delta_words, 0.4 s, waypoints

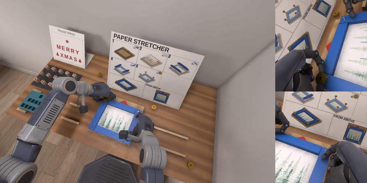R 6 623 153, -40 90 15, 35 0 94, 44, tips 17 7 123, 15 89 124, 6 43 74, -10 40 66, -22 39 59. L -143 636 283, 0 100 0, -90 0 -45, 8, tips 10 -31 107, 27 -63 108, 6 -44 70, -10 -41 62, -21 -41 56. Base. Camera 1470, 3 88 47, 100 -4 0

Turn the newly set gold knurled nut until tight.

R left 1 down 9 near 3 tipnear 1 close 15t498505501i499495500m500500500r500500500l500500500 L right 1 down 2 away 1 tipaway 0 open 1t492501499i504499500m500500499r500500500l500500499 B500500500
